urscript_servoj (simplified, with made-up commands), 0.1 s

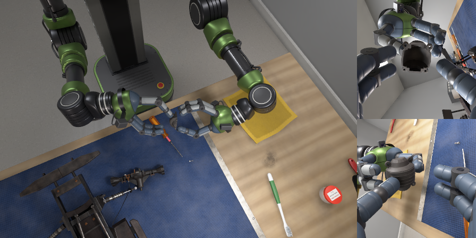R joints 6 12 100 95 -76 77, 643 -71 125, 60 70 -39, 25 -63 -74, 39, tips 0 -29 146, 12 28 147, -12 28 147. L joints -1 44 50 62 -90 -123, 665 -18 126, -37 -92 9, 47 -27 -84, 46, tips 0 32 145, 12 -31 147, -12 -31 147. Torso joints 546. Camera 847 -165 722, -30 21 -93, 44 90 6
right: servoj([0.1134, 0.2128, 1.7502, 1.6614, -1.3261, 1.3430])
right: rq_move(175)
right: set_thumb([0.000, -0.029, 0.146])
right: set_index([0.012, 0.028, 0.147])
right: set_middle([-0.012, 0.028, 0.147])
left: servoj([-0.0208, 0.7659, 0.8800, 1.0734, -1.5693, -2.1389])
left: rq_move(162)
left: set_thumb([0.000, 0.032, 0.145])
left: set_index([0.012, -0.031, 0.147])
left: set_middle([-0.012, -0.031, 0.147])
set_torso([0.546])

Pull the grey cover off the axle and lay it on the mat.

right: rq_move(176)
right: set_thumb([0.000, -0.028, 0.146])
left: servoj([-0.0402, 0.7458, 0.9166, 1.0806, -1.5604, -2.1138])
left: rq_move(159)
left: set_thumb([0.000, 0.033, 0.146])
left: set_index([0.012, -0.032, 0.147])
left: set_middle([-0.012, -0.032, 0.147])
